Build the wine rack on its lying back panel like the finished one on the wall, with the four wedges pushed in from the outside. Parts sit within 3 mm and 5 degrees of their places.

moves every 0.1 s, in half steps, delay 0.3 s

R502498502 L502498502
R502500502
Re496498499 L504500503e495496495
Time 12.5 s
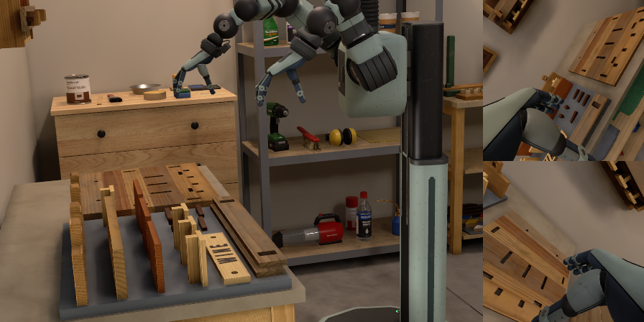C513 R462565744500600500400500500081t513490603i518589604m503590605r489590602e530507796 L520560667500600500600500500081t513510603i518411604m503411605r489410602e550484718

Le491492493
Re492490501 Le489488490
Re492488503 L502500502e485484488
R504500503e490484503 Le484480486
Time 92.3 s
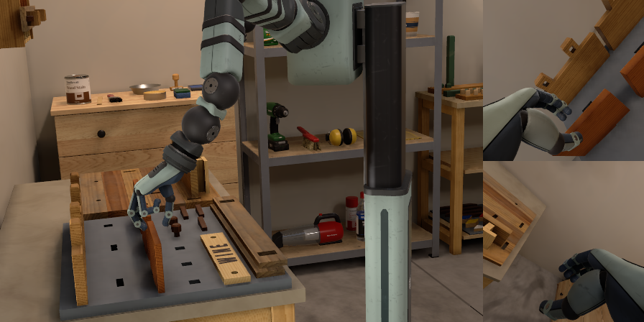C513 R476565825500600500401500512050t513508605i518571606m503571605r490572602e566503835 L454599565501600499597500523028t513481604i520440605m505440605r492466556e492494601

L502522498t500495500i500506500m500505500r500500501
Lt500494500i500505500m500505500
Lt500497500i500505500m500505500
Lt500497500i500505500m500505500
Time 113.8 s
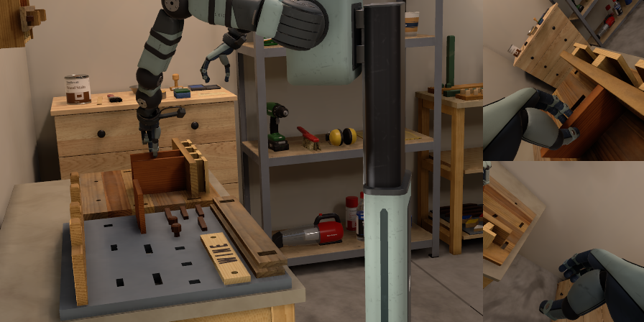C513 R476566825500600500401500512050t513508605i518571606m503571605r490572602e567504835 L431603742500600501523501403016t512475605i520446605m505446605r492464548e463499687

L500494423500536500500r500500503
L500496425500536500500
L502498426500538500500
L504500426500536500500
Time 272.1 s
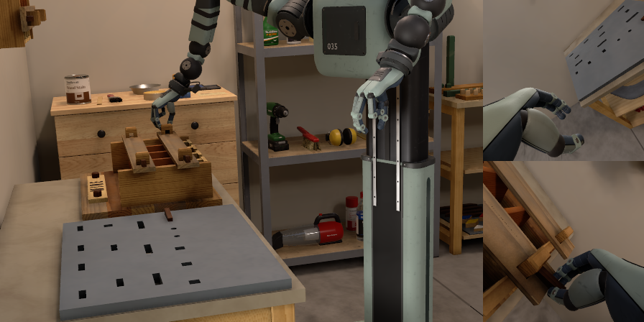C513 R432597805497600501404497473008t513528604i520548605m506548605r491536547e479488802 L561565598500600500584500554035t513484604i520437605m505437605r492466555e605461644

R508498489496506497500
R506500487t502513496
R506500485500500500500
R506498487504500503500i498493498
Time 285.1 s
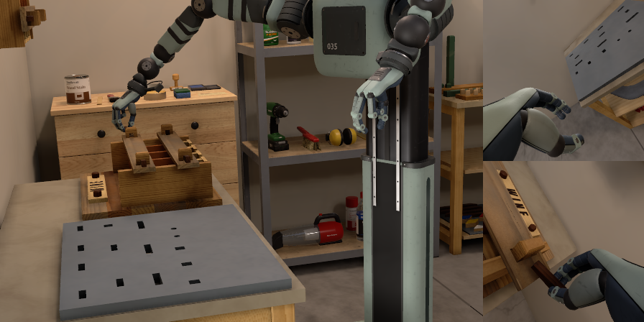C513 R402597803500600501413500450007t513529604i519549605m506549605r491536547e473504801 L561565598500600500584500554035t513484604i520437605m505437605r492466555e605461644

hold
hold
R507500493497498504500
R512502487497498506500t501515495m499492496
R512500487
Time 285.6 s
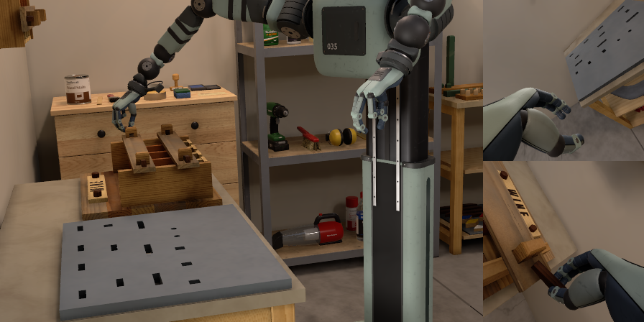C513 R402597802500600501413500450007t513529604i519549605m506549605r491536547e473504800 L561565598500600500584500554035t513484604i520437605m505437605r492466555e605461644

R508498489
R501498494
R497500496
R494498497
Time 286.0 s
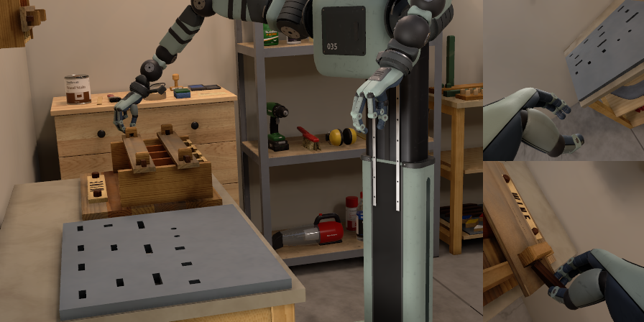C513 R404597800497600500414498449007t513529604i519549605m505549605r491536547e473503800 L561565598500600500584500554035t513484604i520437605m505437605r492466555e605461644

R496498497500504500500
R504498497500512500500
R513496496500522500500t501514495i500494498m499493497
R519496496500528502500
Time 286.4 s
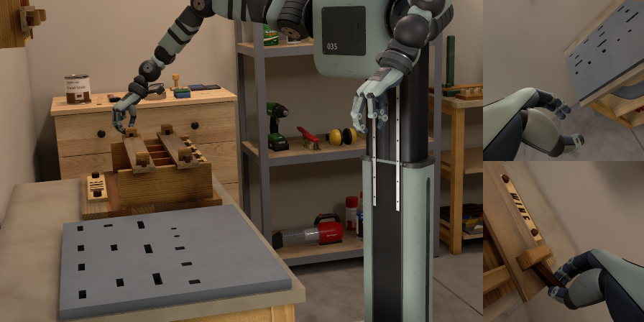C513 R402598799497600500413498450007t513529604i519549605m505549605r491536547e472504799 L561565598500600500584500554035t513484604i520437605m505437605r492466555e605461644

R520496501500530502500
R514498502500520500500
hold
hold
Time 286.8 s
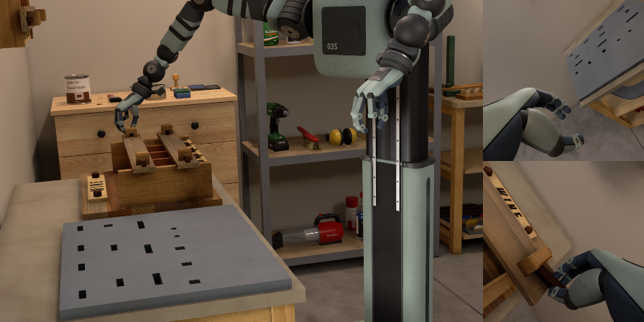C513 R405598798497600500406497465007t513529604i520549605m504549605r491536547e472499797 L561565598500600500584500554035t513484604i520437605m505437605r492466555e605461644

R502498500500500500500
hold
R505496493500502498500
R506498487498504498500
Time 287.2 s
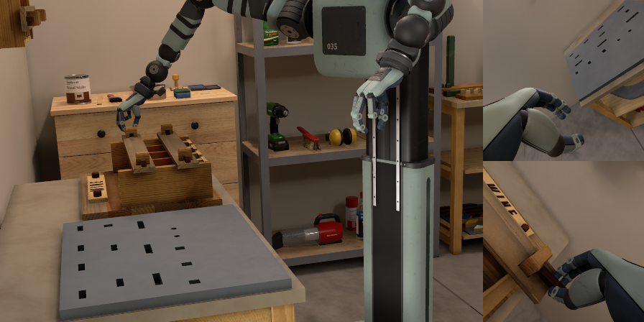C513 R405598799497600500404497471007t513529604i521549605m504549605r491536547e472497796 L561565598500600500584500554035t513484604i520437605m505437605r492466555e605461644

R506498485496504497500
R506498487496502499500
R506498487500500500500
R506500487504500501500
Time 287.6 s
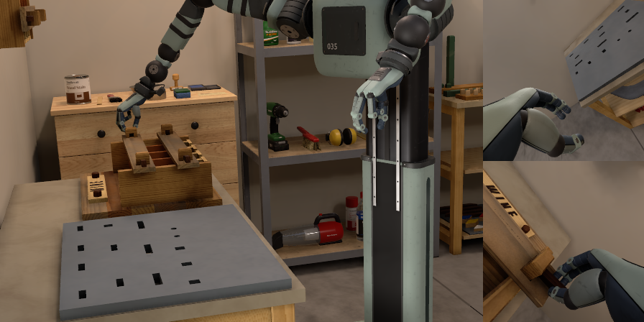C513 R406598797498600499404498473007t513529604i521549605m504549605r491536547e472496795 L561565598500600500584500554035t513484604i520437605m505437605r492466555e605461644

R506500487504500501500
R506498489504500501500
R505498493
hold
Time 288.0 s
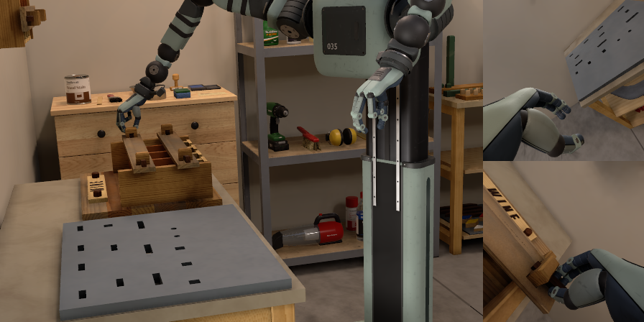C513 R406598794498600500404498474007t513529604i521549605m504549605r491536547e472495793 L561565598500600500584500554035t513484604i520437605m505437605r492466555e605461644

hold
hold
Rt501507498i499497499m500497498
Rt500499500i500499500m500499500
Ri500501500m500501500
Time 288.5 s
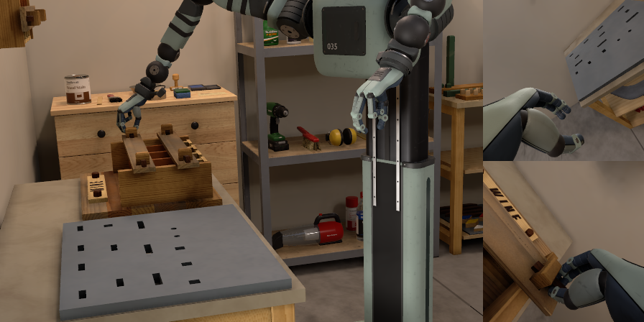C513 R407598793498600501404498474007t513529604i521549605m504549605r491536547e472494792 L561565598500600500584500554035t513484604i520437605m505437605r492466555e605461644

hold
Rt500500499i500502500m500501500
Rt500499500m500502500
Rt500495500i500506500m500505500
Rt500494500i500508500m500506500r500499504
Rt500496500r500498505
Ri500502500m501503500r500498506
hold
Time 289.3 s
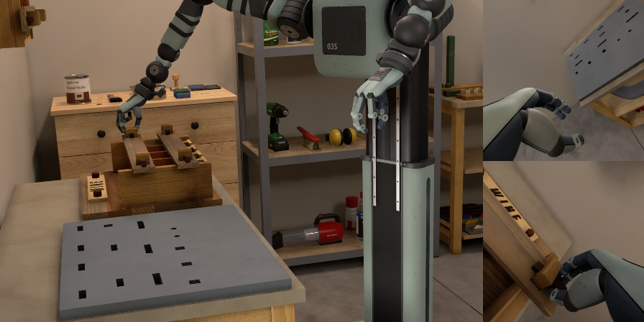C513 R407598793498600501404499474014t512526604i520552605m504552605r491536547e472495792 L561565598500600500584500554035t513484604i520437605m505437605r492466555e605461644

R502496500r500499503
R502494500
R502492500
R504482501
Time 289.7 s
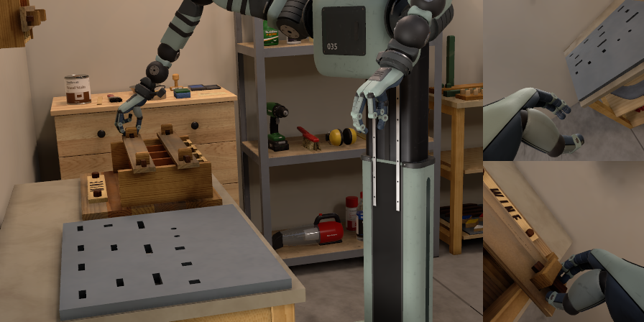C513 R407598793498600501404499474023t512522604i520557605m505557605r491534553e472495792 L561565598500600500584500554035t513484604i520437605m505437605r492466555e605461644

R504464501
R504442501
R502424500
R510414501
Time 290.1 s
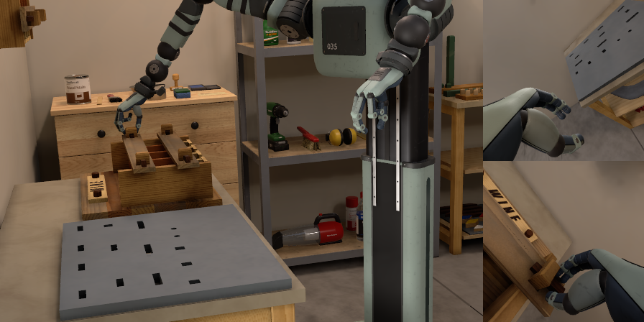C513 R407595793498600501404499474023t512522604i520557605m505557605r491533555e473491791 L561565598500600500584500554035t513484604i520437605m505437605r492466555e605461644

R522412503
R541424508
R565446513
R580468519e531456482
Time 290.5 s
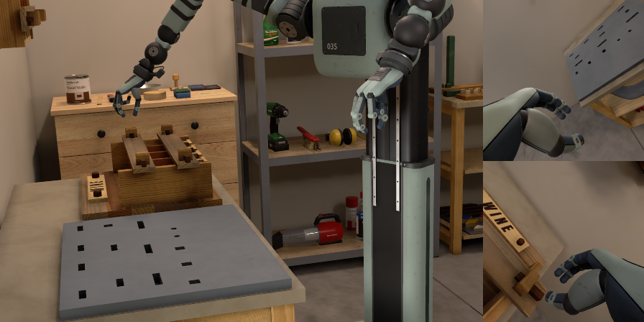C513 R408578793498600501404498474023t512522604i520557605m505557605r491533555e479478788 L561565598500600500584500554035t513484604i520437605m505437605r492466555e605461644

R586486520e514474468
R578496517e506484471
R561500512e501494480
R541500510e496500485
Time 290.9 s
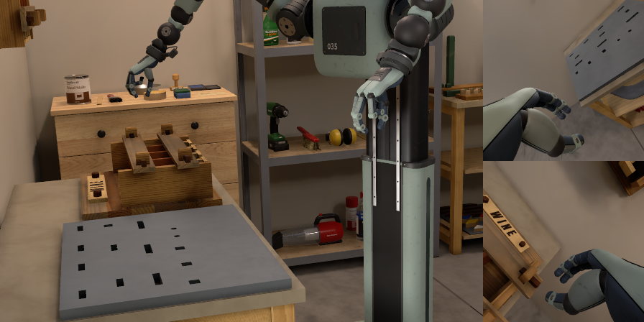C513 R420568796498600501403498474023t512522604i520557605m505557605r491533555e485469786 L561565598500600500584500554035t513484604i520437605m505437605r492466555e605461644

R519500507
R506500503
hold
hold
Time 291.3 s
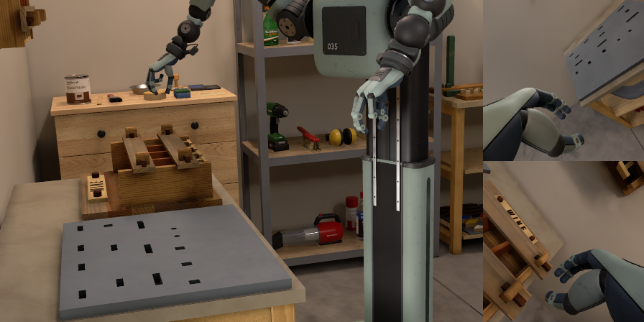C513 R433568799498600501404498474023t512522604i520557605m505557605r491533555e486467781 L561565598500600500584500554035t513484604i520437605m505437605r492466555e605461644

hold
hold
hold
hold
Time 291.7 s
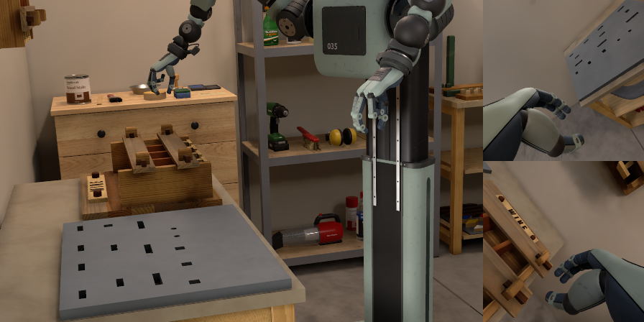C513 R434568799498600501404498474023t512522604i520557605m505557605r491533555e486467781 L561565598500600500584500554035t513484604i520437605m505437605r492466555e605461644

hold
hold
hold
hold
